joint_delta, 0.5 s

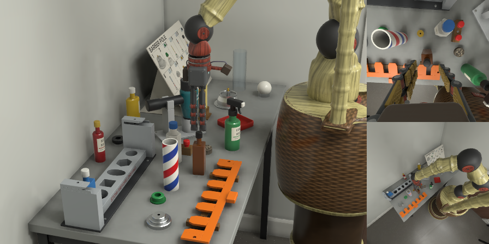R joints -44 -8 49 98 0 41 28, 353 312 182, -1 -1 -100, 28 -96 0, 52. Torso joints 255. Camera -294 1675 874, 42 -81 -42, -89 -45 -2

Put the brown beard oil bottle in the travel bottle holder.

R500504500497500501500500
